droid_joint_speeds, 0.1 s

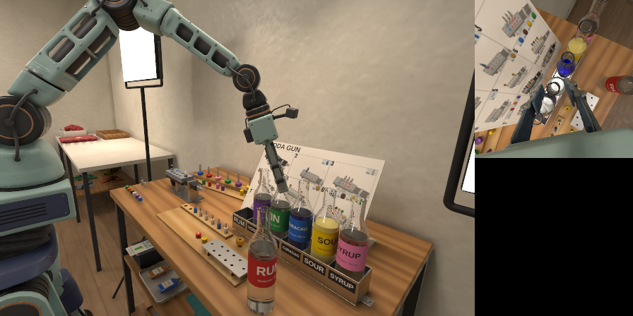R joints 11 36 -29 94 21 35 -1, 544 -348 210, 24 -25 -94, -73 -69 -1, 50. Torso joints 447. Base. Camera 63 -734 422, 63 74 -24, 77 -64 1

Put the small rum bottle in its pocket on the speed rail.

[-0.03, -0.19, -0.05, -0.03, -0.10, 0.21, -0.03, 0.64, -0.001, 0.000, 0.000, 0.00]
